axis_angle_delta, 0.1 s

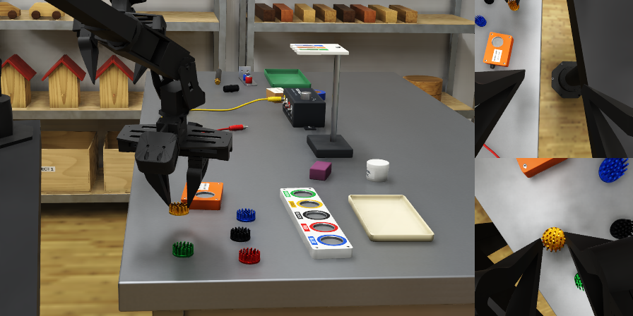R 371 -165 896, 7 20 -98, 92 -39 -1, 26. L 306 83 1025, -15 -51 -85, -94 35 -4, 66. Camera 206 -1199 1263, 22 93 -28, 97 -23 2

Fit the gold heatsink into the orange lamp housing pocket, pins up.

right position: 1.5 2.2 2.4; rotation: -0.91 0.32 0.28 2.4; gripper: 1.6
left position: 0.0 0.0 0.0
